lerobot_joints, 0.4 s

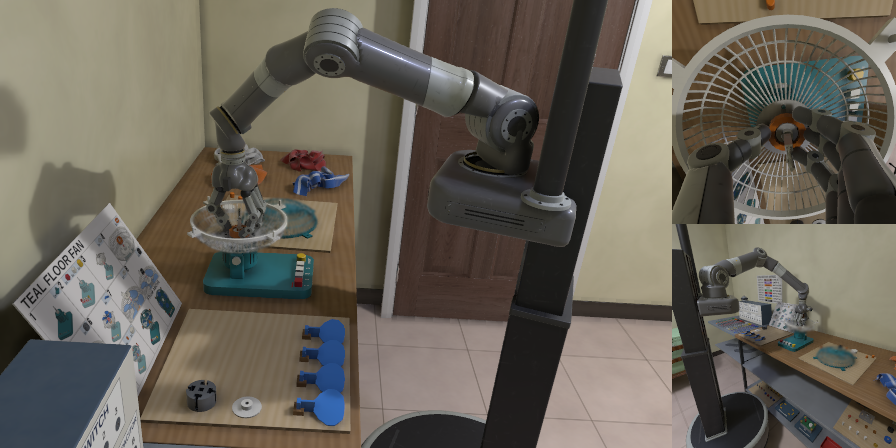R joints -37 65 -46 87 35 63 124, 662 61 157, -4 -3 -100, -97 -22 4, 44, tips 0 -30 175, 30 19 176, 0 37 179, -30 21 176. Torso joints 909. Base. Camera -51 1240 805, 32 -85 -42, -93 -37 6
{"j1.pos": -36.5, "j2.pos": 65.1, "j3.pos": -45.9, "j4.pos": 86.7, "j5.pos": 34.6, "j6.pos": 63.1, "j7.pos": 124.3, "grip.pos": 29, "thumb_x.pos": 0.0, "thumb_y.pos": -29.9, "thumb_z.pos": 175.3, "index_x.pos": 30.3, "index_y.pos": 19.0, "index_z.pos": 175.6, "middle_x.pos": 0.0, "middle_y.pos": 37.2, "middle_z.pos": 179.3, "ring_x.pos": -30.3, "ring_y.pos": 21.5, "ring_z.pos": 176.0, "t1.pos": 909.3, "forward.pos": 0.0, "left.pos": 0.0, "turn_left.pos": 0.0}

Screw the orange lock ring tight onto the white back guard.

{"j1.pos": -37.9, "j2.pos": 67.0, "j3.pos": -49.3, "j4.pos": 86.2, "j5.pos": 37.2, "j6.pos": 67.1, "j7.pos": 137.9, "grip.pos": 19, "thumb_x.pos": 0.0, "thumb_y.pos": -7.2, "thumb_z.pos": 167.2, "index_x.pos": 30.3, "index_y.pos": 17.8, "index_z.pos": 175.4, "middle_x.pos": 0.0, "middle_y.pos": 12.4, "middle_z.pos": 172.4, "ring_x.pos": -30.3, "ring_y.pos": 15.0, "ring_z.pos": 173.9, "t1.pos": 909.6, "forward.pos": 0.1, "left.pos": 0.0, "turn_left.pos": 0.0}
